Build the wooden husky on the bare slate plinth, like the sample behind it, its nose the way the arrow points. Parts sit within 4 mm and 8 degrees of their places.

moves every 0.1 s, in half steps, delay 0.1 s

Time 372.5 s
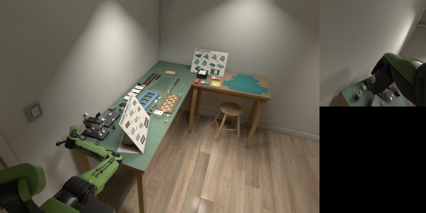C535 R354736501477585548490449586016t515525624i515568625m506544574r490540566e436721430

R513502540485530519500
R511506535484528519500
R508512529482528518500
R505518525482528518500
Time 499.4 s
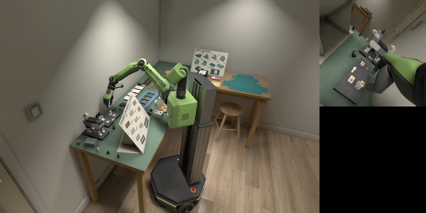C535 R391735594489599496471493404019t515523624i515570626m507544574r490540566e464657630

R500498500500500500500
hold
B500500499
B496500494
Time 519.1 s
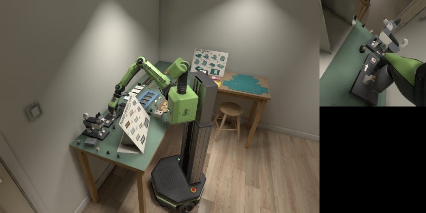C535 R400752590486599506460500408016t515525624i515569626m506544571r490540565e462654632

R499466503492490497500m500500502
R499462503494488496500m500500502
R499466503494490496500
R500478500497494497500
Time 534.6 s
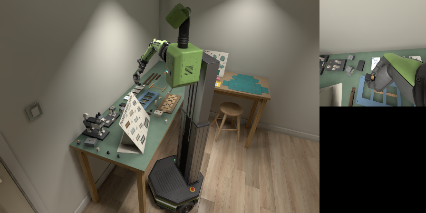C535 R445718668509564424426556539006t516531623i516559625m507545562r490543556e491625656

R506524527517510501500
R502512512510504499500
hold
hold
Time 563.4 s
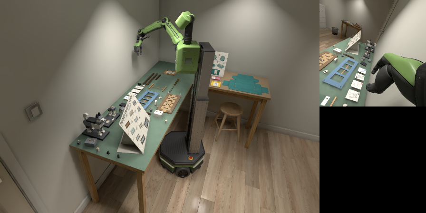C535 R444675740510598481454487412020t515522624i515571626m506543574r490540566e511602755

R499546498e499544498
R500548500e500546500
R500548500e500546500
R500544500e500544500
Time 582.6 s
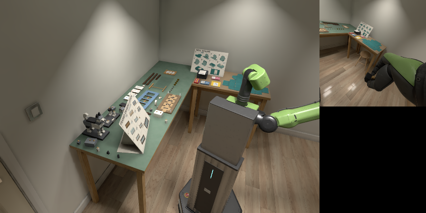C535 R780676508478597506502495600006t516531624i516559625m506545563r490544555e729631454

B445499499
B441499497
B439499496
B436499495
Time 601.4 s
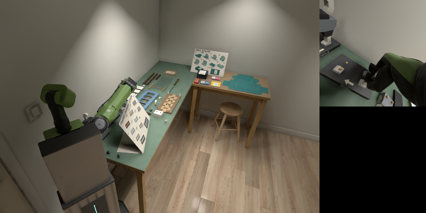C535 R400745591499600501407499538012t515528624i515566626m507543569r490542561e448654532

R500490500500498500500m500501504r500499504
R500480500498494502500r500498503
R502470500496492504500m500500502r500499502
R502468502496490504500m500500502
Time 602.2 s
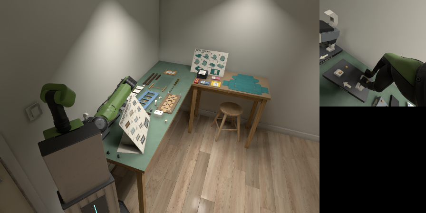C535 R400736591496600498405497530012t515528624i515566626m507544574r490540566e449651531

hold
hold
hold
R498476500496496502500t500498500i500502499
R498448502492494504500
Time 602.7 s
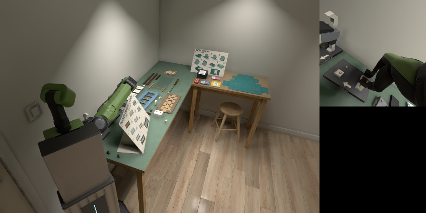C535 R400736591496600497405497530012t515528624i515566626m507544574r490540566e449651531

R498420504492494508500i500502500
R500406502490494509500
R502398502490494507500
R502402500492494504500
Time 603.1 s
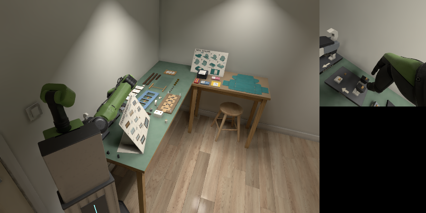C535 R400721592491599492404494526015t515526624i515569625m507544574r490540566e449647530

R500424498
R500448496496498502500
R502476496
hold
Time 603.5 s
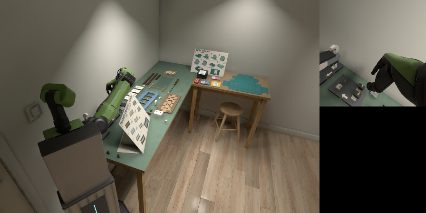C535 R400705592489599487403492524015t515526624i515569626m507544574r490540566e447642528

R500500500
hold
hold
R500500500
R500496500
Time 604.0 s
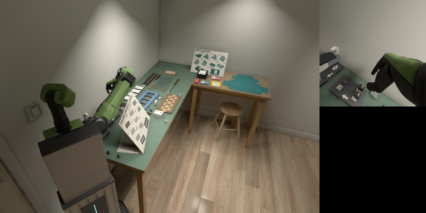C535 R400704591489599487403492524015t515526624i515569626m507544574r490540566e447642528

R500484500e500486500
R500466500e500468500
R500452498e500456500
R500444498e498452498
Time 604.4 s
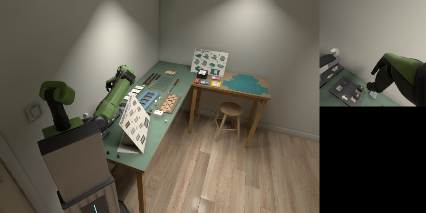C535 R400699592489598487403492524015t515526624i515569626m507544574r490540566e447639528

R498448500e498454498
R498456500e500458500
R500464498e500460500
R500474498e502464502
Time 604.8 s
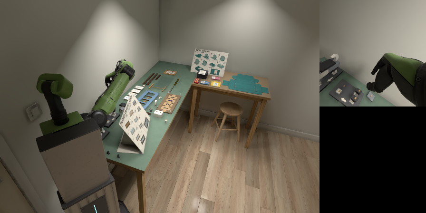C535 R400688592489598487403492524015t515526624i515569626m507544574r490540566e447629527

hold
hold
hold
hold
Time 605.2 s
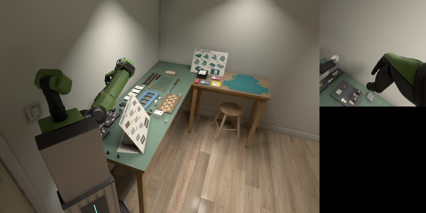C535 R400687591489598487403492524015t515526624i515569626m507544574r490540566e447624528

hold
B499500500
R500498500 B492500502
B479500504
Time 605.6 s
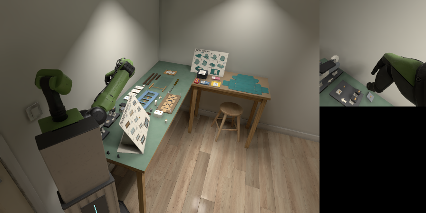C535 R400686591489598487403492524015t515526624i515569626m507544574r490540566e447624528

B464500506
B453500508
B444499510
B439499512
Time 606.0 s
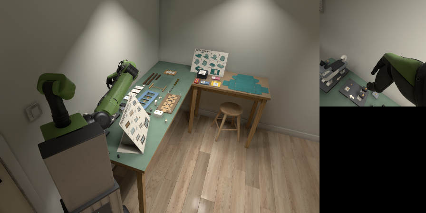C535 R408686576489598487403492521015t515526624i515569626m507544574r490540566e457624514

B436499511
B437499510
B441499510
B447500508
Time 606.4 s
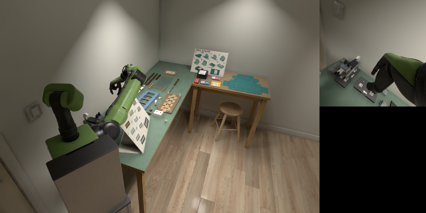C535 R418686558490598486402492518015t515526624i515569626m507544574r490540566e467624499

B457500506
B469500505
B483500504
B494500503
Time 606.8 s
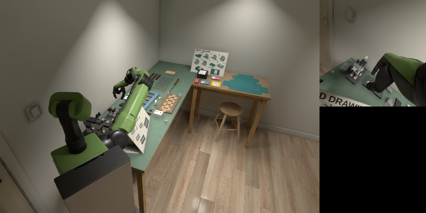C535 R427686545490599486402492517015t515526624i515569626m507544574r490540566e477624486

B497500506
B495500512
B490500518
B486500525
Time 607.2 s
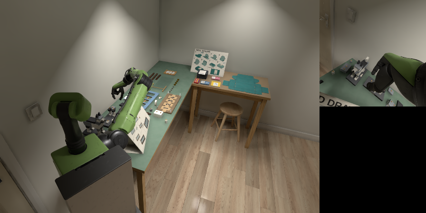C535 R422686544490598486401492514015t515526624i515569626m507544574r490540566e476624485

R500498496 B482499532
R498500498 B480499538
R496500500 B477499543
B473499548
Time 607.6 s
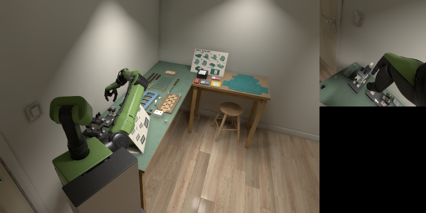C535 R412686537492598485400492505015t515526624i515569626m507544574r490540566e471624484

B470498555
B467498560
B465498564
R498500499 B463498567
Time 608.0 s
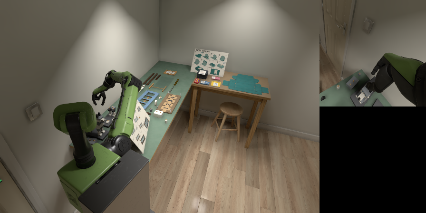C535 R394686523494599484401492488015t515526624i515569626m507544574r490540566e462624481

B461497572
R499500497502498501500 B459497576
B458497578
R501498498500500500500 B456496581
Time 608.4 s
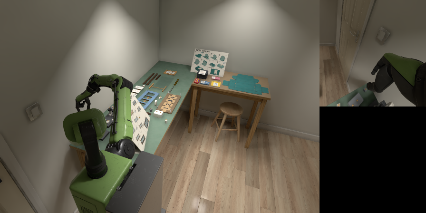C535 R373686497498599484407492463015t515526624i515569626m507544574r490540566e448624472

B454496584
B454496583
B454496584
B453496586
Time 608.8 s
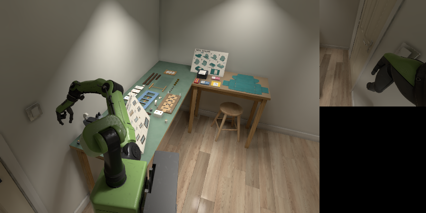C535 R360686470502599483418492444015t515526624i515569626m507544574r490540566e440624463

B453496585
R500500500 B453496585
B454496585
B455496584
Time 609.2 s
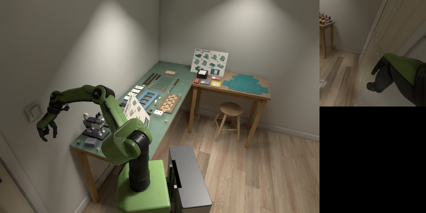C535 R352686436506599484434492425015t515526624i515569626m507544574r490540566e432624450

B456496581
B457496577
B458496575
R501500502 B461496571
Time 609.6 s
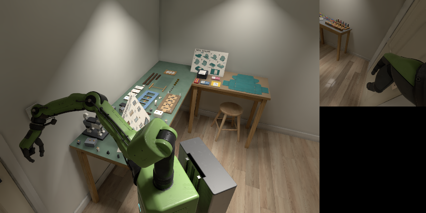C535 R354686402510599486455492411015t515526624i515569626m507544574r490540566e427624435

B463497566
B465497562
B468497558
B471497553
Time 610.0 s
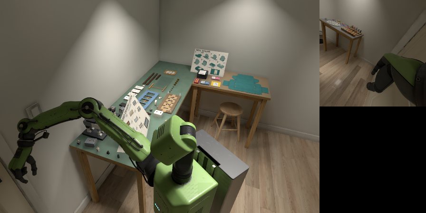C535 R361686376512599489474492404015t515526624i515569626m507544574r490540566e426624423

R500500500 B473498545
B476498539
B480498533
R498500502 B483498528
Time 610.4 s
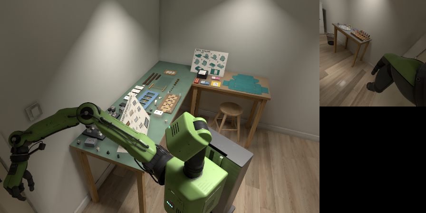C535 R370686357514599491489492401015t515526624i515569626m507544574r490540566e427624412

B486499522
B490499516
R500500502 B494499511
B497499507
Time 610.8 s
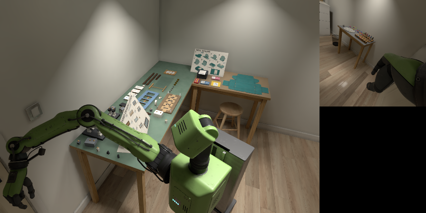C535 R374686352514599492494492400015t515526624i515569626m507544574r490540566e428624409

hold
hold
hold
hold
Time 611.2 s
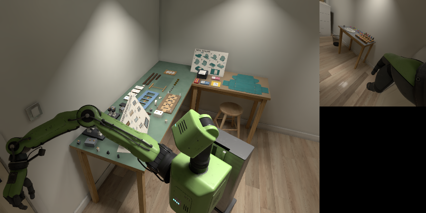C535 R374686351515599492494492400015t515526624i515569626m507544574r490540566e428624409

hold
hold
hold
hold
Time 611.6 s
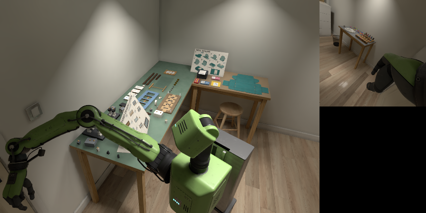C535 R374686351515599492495492400015t515526624i515569626m507544574r490540566e428624409

hold
B499500500
B495500502
B488500506
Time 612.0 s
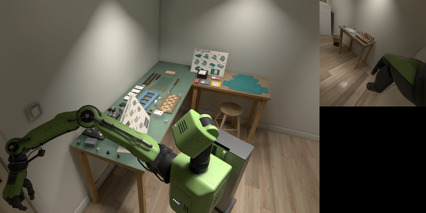C535 R374686350515599492495492400015t515526624i515569626m507544574r490540566e429624408

B481500509
B473500509
B466500510
B459500514
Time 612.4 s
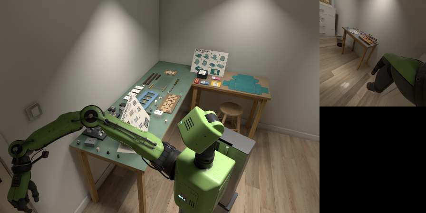C535 R381686349515599492500492400015t515526624i515569626m507544574r490540566e432624409

B453500519
B447500523
R504498501 B442500526
B437500530
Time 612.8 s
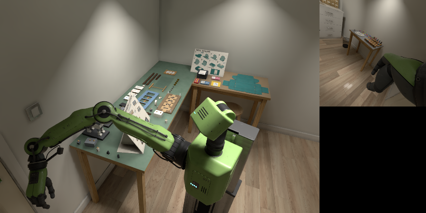C535 R399686355516599494508492401015t515526624i515569626m507544574r490540566e445624419

R502498501 B434499534
B431499537
R501500498 B428499539
B427499540
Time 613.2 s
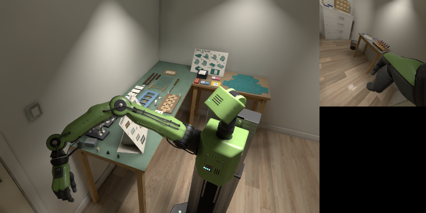C535 R417686361516599495517492402015t515526624i515569626m507544574r490540566e455624428

B427498542
B427498542
B428498541
B429498540
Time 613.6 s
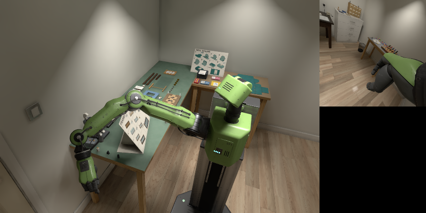C535 R439686370517599497528492404015t515526624i515569626m507544574r490540566e469624441

B432498538
B436498536
B440498534
B444499531
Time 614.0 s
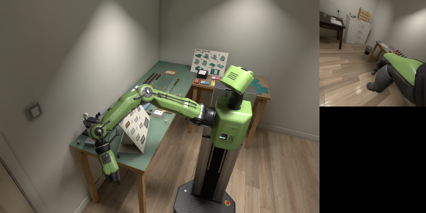C535 R458686381517599499539492408015t515526624i515569626m507544574r490540566e480624455

B449499527
B455499525
B462499522
B470499517
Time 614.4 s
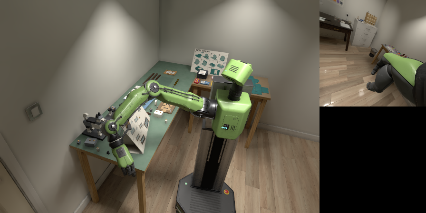C535 R471686390517599500546492412015t515526624i515569626m507544574r490540566e488624466

R497502498 B476500513
B484500508
B491500505
hold
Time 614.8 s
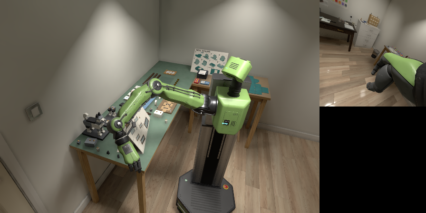C535 R476686395517599501549492413015t515526624i515569626m507544574r490540566e491624472

hold
hold
hold
hold
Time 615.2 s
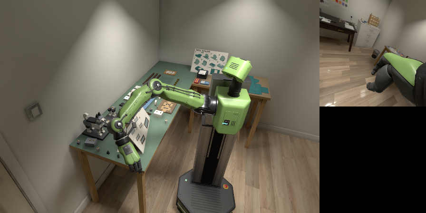C535 R477686394517599501549492413015t515526624i515569626m507544574r490540566e491624472

hold
hold
hold
B496500495
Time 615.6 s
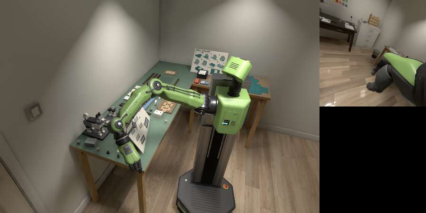C535 R477686394517599501549492413015t515526624i515569626m507544574r490540566e491624472

B489500487
B481500477
R499496507 B474501467
R499496507 B467501457
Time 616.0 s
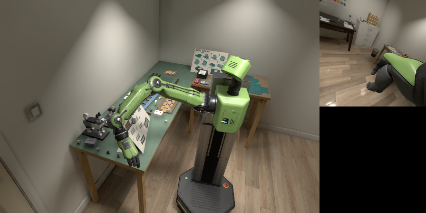C535 R473687405517599500546493411015t515526624i515569626m507544574r490540566e491624480

B460502450
R500498503 B453502444
R501498506 B448503437
B443504431
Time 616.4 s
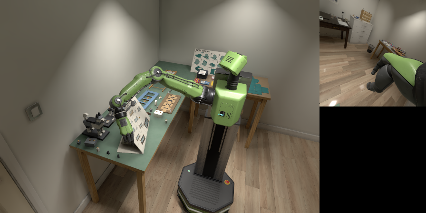C535 R463686445517599498532492405015t515526624i515569626m507544574r490540566e492624513

B439504425
B436505423
B433505420
R502498501 B432505418
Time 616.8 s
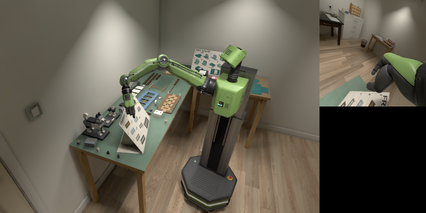C535 R460687505516598494509492401015t515526624i515569626m507544574r490540566e503625563

B431505418
R502498498 B431506417
B432506419
B435505422
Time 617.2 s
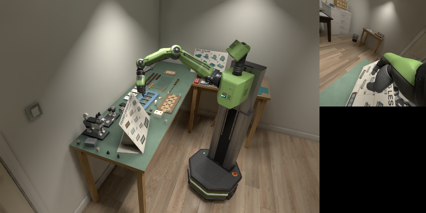C535 R475686578514598489482492402015t515526624i515569626m507544574r490540566e537625627

B438505427
B442505431
B446504436
R499500496 B451503443
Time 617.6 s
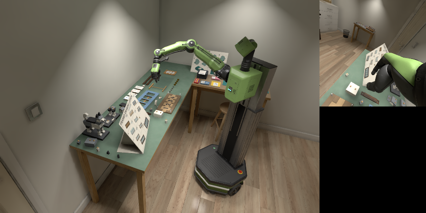C535 R497686624511599487463492407015t515526624i515569626m507544574r490540566e563625656

B457503450
B463502457
R496500495 B470502466
B478502475
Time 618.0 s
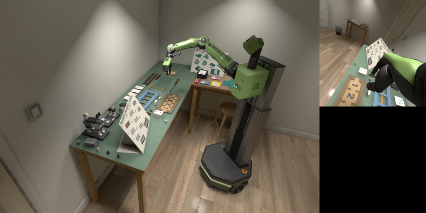C535 R520686655509599486450492414015t515526624i515569626m507544574r490540566e592625680

R496502495 B486501483
R496502495 B494501493
R495502493
hold
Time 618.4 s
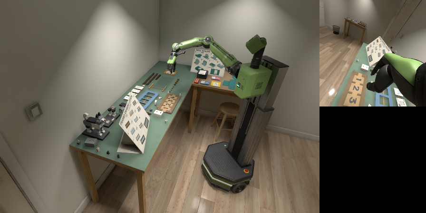C535 R527686662509599485447492415015t515526624i515569626m507544574r490540566e603624686

hold
hold
hold
hold
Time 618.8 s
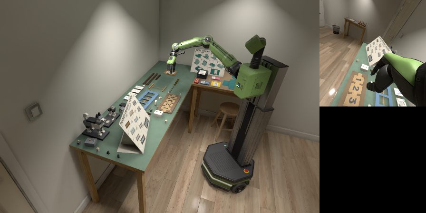C535 R527686663509599485447492416015t515526624i515569626m507544574r490540566e603624687

hold
R500500500
hold
hold
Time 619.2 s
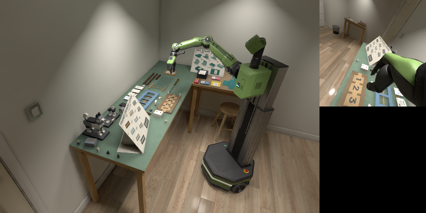C535 R527686663509599485447492416015t515526624i515569626m507544574r490540566e603624687

R494522502497504508500
R488546507494510517500
R483568511493516525500
R483578511493520531500
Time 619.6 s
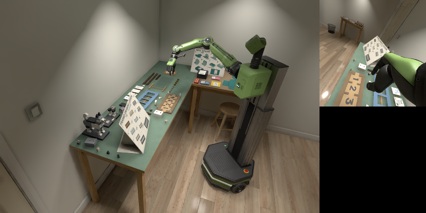C535 R525693664500598482444485419015t515526624i515569626m507544574r490540566e604627690

R487582505494522533500
R492580501496524532500
R496574495497526529500
R501570493498528527500
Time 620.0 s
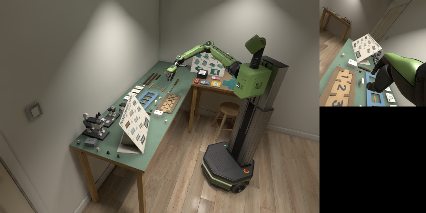C535 R522712665472594480435467431015t515526624i515569626m507544574r490540566e613643703

R506562489499530524500
R511556485502530521500
R519550482503532518500
R524544480504532516500
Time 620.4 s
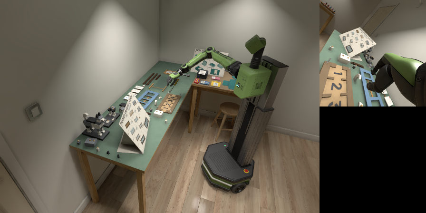C535 R523722662456589487429457444015t515526624i515569626m507544574r490540566e619656709

R530536479505532513500
R533528480506532509500
R532516483506534509500
R528506489507534508500
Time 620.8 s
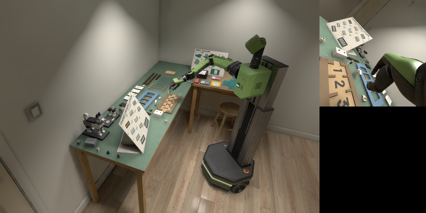C535 R530730658447584504421452463015t515526624i515569626m507544574r490540566e629680711

R513490499507536508500
R497474508506538509500
R476462510505540507500
R458454508503540503500
